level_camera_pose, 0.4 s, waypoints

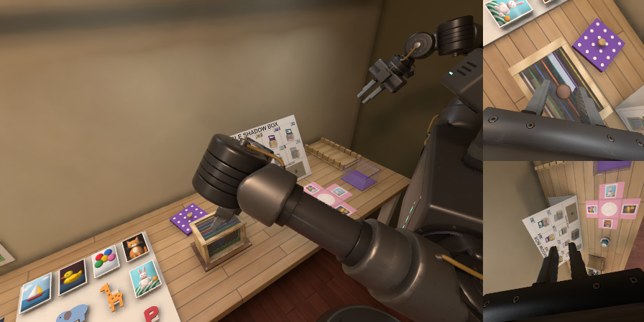R 423 308 848, -51 82 27, 46 52 -72, 18. L -111 591 555, -48 87 11, 23 0 97, 44. Base. Camera 721, -3 55 84, 100 5 0
R606577462449582527546552428018 L472648389452587511523500597044 B500500500

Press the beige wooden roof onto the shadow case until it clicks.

L473645389
